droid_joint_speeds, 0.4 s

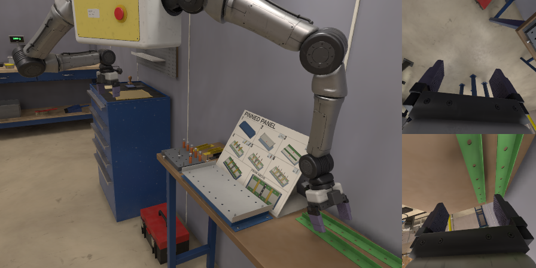R joints 15 73 -97 74 34 -33 2, 95 -683 97, -16 -44 -88, 82 -56 13, 92. L joints -27 45 7 126 43 -94 20, 264 410 290, 0 0 -100, 0 -100 0, 94. Torso joints 712. Base. Camera -724 -710 625, 81 48 -35, 52 -85 3

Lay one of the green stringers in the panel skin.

[-0.06, -0.14, -0.05, -0.48, 0.05, 0.30, -0.21, 0.02, 0.00, 0.00, 0.00, 0.00, 0.00, 0.00, 0.00, 0.00, 0.000, 0.000, 0.000, 0.000]
